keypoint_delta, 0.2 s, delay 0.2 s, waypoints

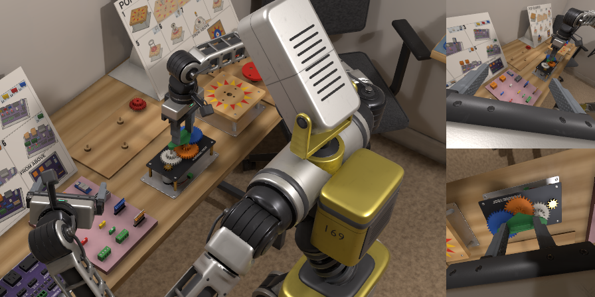R -36 1272 1328, 0 100 -1, -56 -1 -83, 44. L -240 1087 975, 0 36 93, 100 6 -2, 110. Base. Camera 2235, 4 70 71, 100 -5 0

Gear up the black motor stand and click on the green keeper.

R500490500508500511492500489 L500500500 B500500500
